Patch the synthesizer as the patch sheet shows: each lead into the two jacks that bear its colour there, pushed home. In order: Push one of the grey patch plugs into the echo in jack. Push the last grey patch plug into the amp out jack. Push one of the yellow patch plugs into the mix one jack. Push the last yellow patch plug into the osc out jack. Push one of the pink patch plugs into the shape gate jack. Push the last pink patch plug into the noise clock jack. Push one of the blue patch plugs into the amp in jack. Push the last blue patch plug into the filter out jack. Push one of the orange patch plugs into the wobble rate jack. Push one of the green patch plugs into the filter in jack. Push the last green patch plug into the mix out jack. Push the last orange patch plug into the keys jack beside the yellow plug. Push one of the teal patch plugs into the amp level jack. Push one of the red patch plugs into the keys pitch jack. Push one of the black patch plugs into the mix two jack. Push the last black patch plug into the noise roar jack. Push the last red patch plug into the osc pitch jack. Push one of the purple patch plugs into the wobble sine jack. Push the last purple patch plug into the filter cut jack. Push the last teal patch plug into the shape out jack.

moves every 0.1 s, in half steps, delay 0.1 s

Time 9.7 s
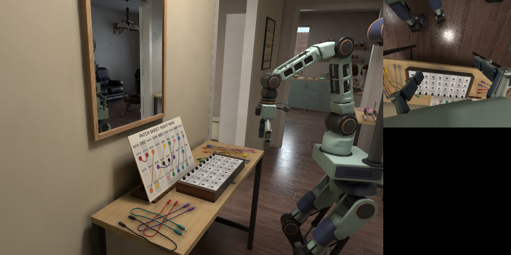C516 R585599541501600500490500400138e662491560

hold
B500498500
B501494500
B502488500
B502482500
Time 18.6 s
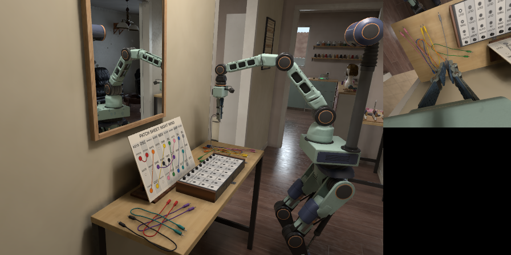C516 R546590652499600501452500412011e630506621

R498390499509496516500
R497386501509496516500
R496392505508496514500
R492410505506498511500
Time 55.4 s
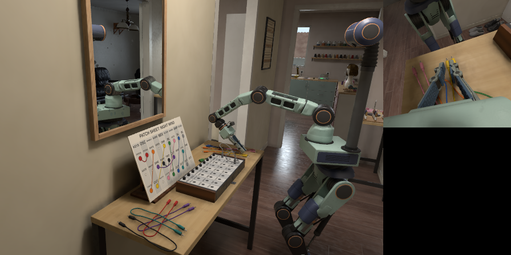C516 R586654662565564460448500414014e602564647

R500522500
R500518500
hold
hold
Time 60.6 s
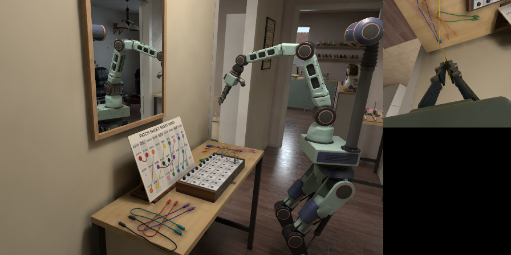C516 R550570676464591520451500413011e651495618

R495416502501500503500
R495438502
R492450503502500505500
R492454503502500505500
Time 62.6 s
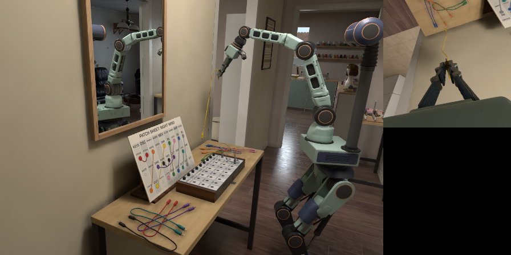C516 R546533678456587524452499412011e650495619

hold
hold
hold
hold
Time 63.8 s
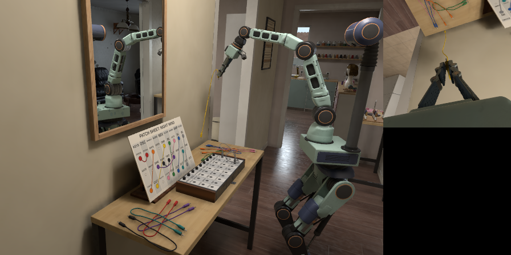C516 R546534678456587524452499412011e650495619

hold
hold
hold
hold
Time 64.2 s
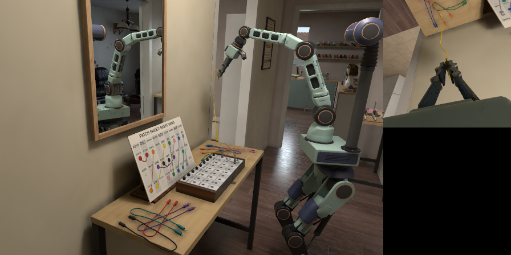C516 R546533678456587524452499412011e650495619

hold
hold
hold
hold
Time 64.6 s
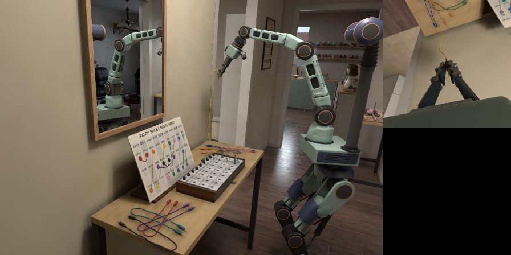C516 R546533678456587524452499412011e650495619

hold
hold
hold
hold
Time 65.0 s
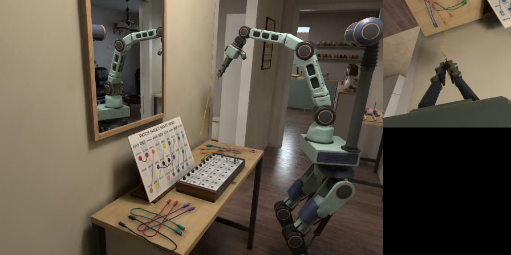C516 R546534678456587524452499412011e650495619

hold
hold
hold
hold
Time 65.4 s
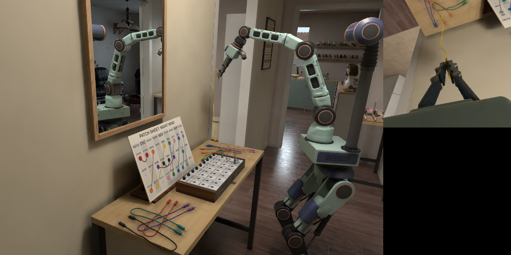C516 R546533678456587524452499412011e650495619

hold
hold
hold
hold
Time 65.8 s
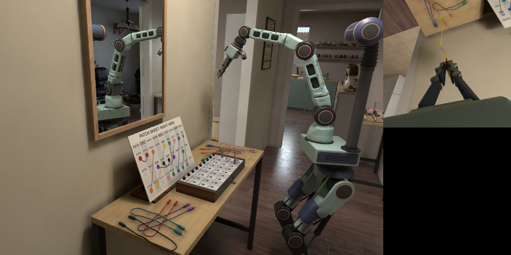C516 R546533678456587524452499412011e650495619

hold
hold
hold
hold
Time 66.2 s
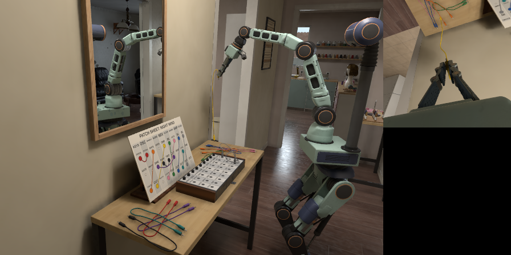C516 R546534678456587524452499412011e650495619

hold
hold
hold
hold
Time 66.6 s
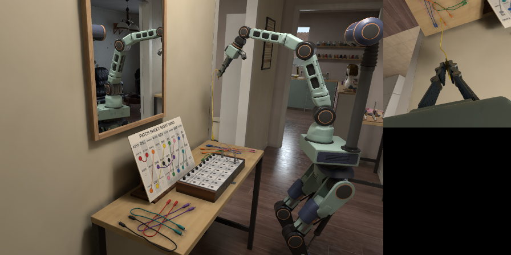C516 R546533678456587524452499412011e650495619

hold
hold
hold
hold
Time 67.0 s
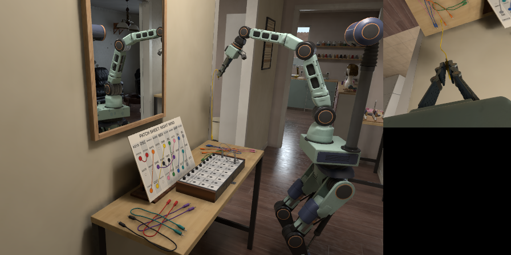C516 R546533678456587524452499412011e650495619

R508500497499500497500
R517502494498500495500
R531504486495500490500
R541506482494500487500
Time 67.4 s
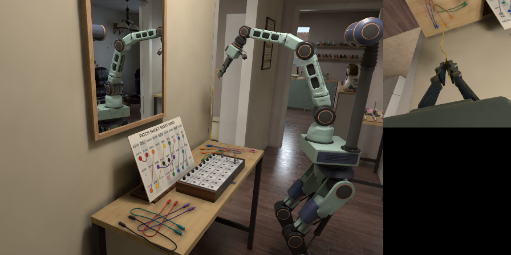C516 R548534677459588523452500412011e651495619

R546508479492500486500
R554510478491500486500
R559512475491500484500
R567514470490500481500
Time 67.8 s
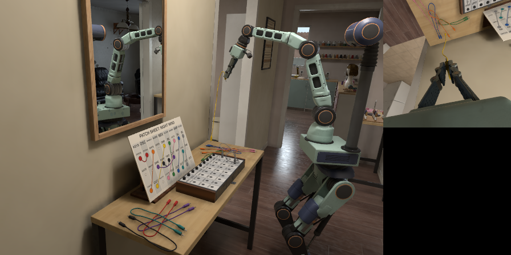C516 R559536673468593517452500412011e656493617

R579516462488500476500
R587520456485500473500
R590522455485500473500
R586524456485500473500
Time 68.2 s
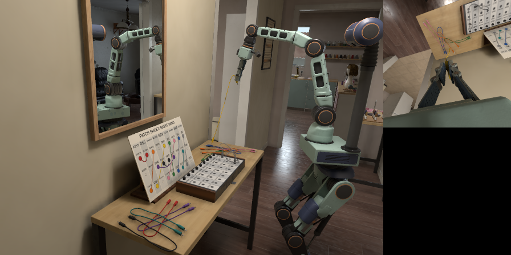C516 R577540664484598509452500412011e663491615

R580526454487500473500
R571526454488500476500
R564528456488500480500
R554528461489500483500
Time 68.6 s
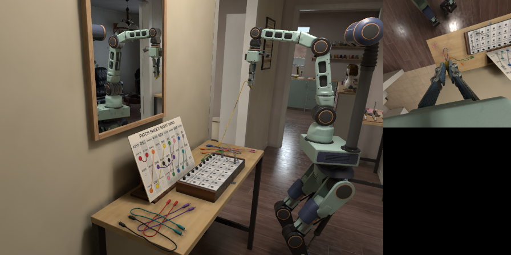C516 R594545654502600500452501412011e670489614

R545528460491500484500
R535528460492500486500
R526524465494500489500
R520518476497500492500
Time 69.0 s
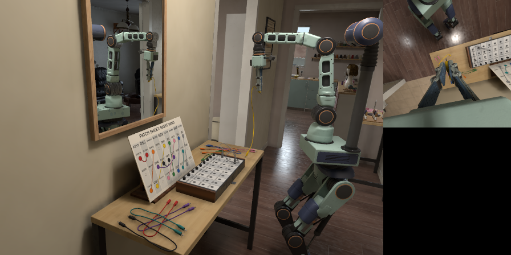C516 R603551646512599494452500412011e674489613

R511514483497500497500
R506514483497500497500
R502514484
R497518480500500500500
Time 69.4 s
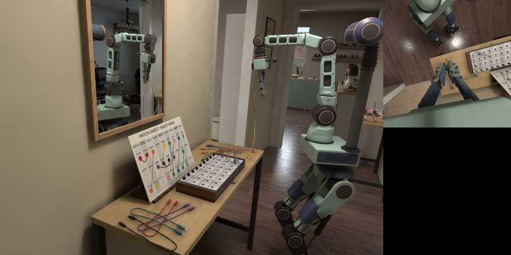C516 R605555642516598492452500412011e675489612

R490532464
R481548448
R469564435
R463570430499498502500
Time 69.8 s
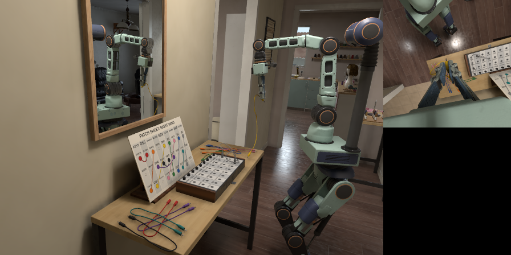C516 R602563633516598492452501412011e674489611

R456572432
R451570432500500504500
R442570433502500505500
R438568438505500510500
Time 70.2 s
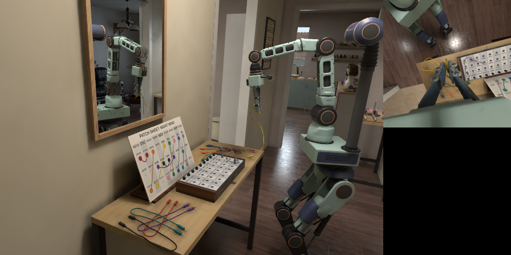C516 R593579618515599493453501412011e666490610

R434566443508500518500
R432562444512500526500
R428558447516500532500
R425558450516498536500
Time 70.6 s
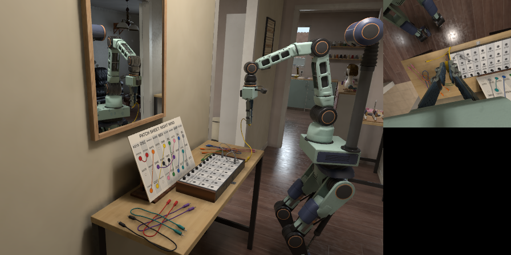C516 R578593605501600501453501412011e659492607

R424556454518498537500
R425552454518500537500
R427550455518500537500
R428548458516498536500e465520446
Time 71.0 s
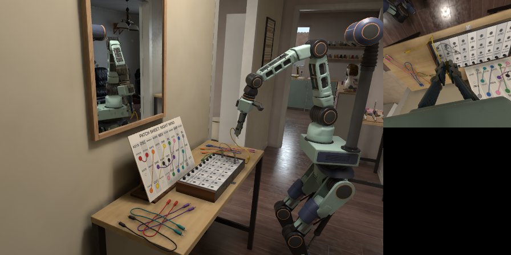C516 R562606595476596514453501412011e652494600

R425552454517498534500
R424550454516500532500
R422550453513500528500
R421552455510498523500
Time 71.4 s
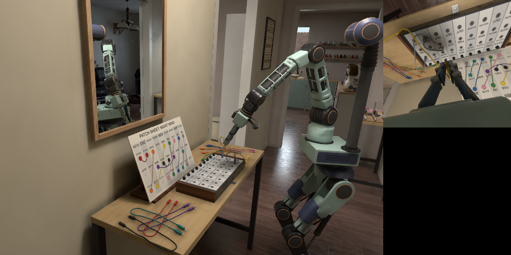C516 R547617585455586525453501412011e642502583

R431554461508498518500
R447554471507498515500
R467552485
R485548494
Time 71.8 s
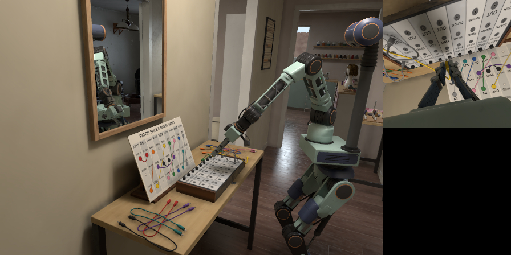C516 R534630577445579529454500411011e634515567

R495538502501500503500
R497526501
R499512502
hold
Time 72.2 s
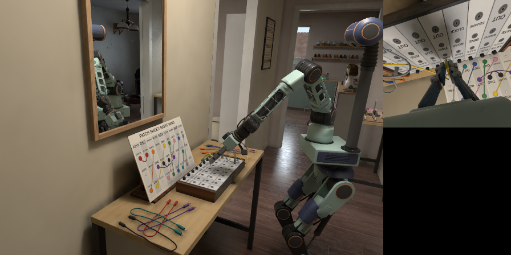C516 R533637576444578529454500411011e633519562

R500500500
R500500500
hold
R499504502
R499510502499500502500
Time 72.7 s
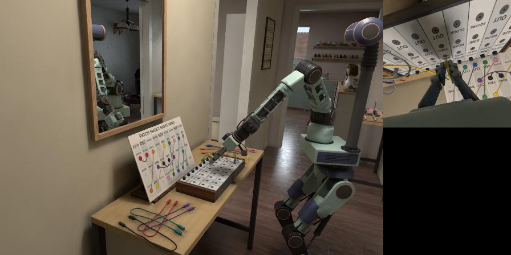C516 R533638577444578529454500411011e632520562

R499514502
R500514500
R500514500
R500516500
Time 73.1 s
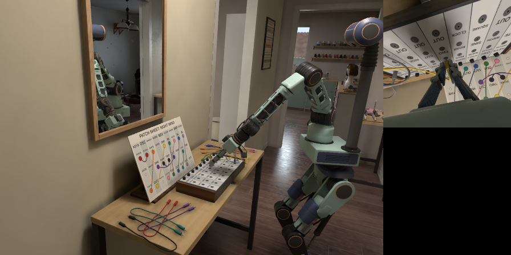C516 R533641577444577529454499411011e632522559

hold
hold
R501514498
R501522498
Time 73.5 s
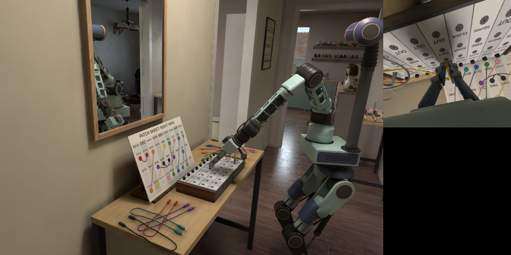C516 R533642577443577529454499411011e632524558

R501526498
R501528498
R501528498
hold
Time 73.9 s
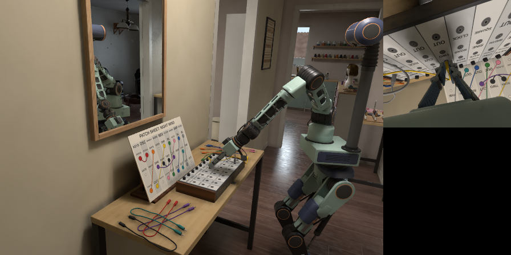C516 R533644577442576530453499412011e632526555

hold
hold
R501508498499500497500
R500498500500500500500
R500496500
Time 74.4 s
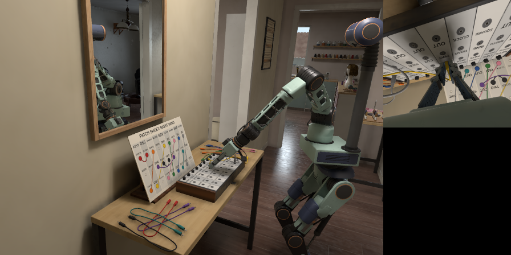C516 R533644577442576530453499412011e633526555

hold
hold
R500496500499500502510
R501496498499500502508
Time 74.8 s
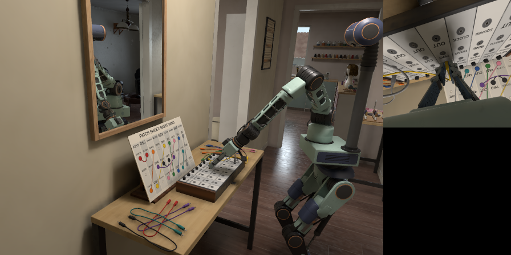C516 R533644577442576530453499412011e633526555

hold
hold
hold
hold
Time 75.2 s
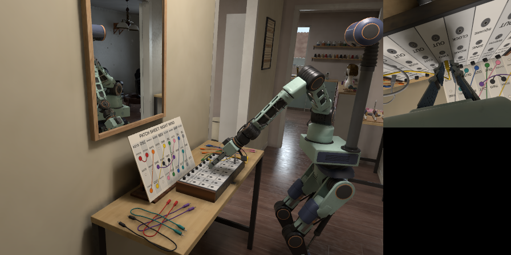C516 R533643577442576529453499412019e633526555

R500484500500500500505
R499464502
R501436503501498498500
R503422508500496496500
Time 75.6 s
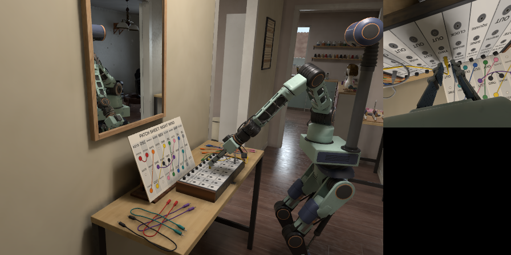C516 R533636577442576529454499411024e635520560

R512422513497488492500
R521434523496480488500
R526450532496474481500
R531462537495470479500
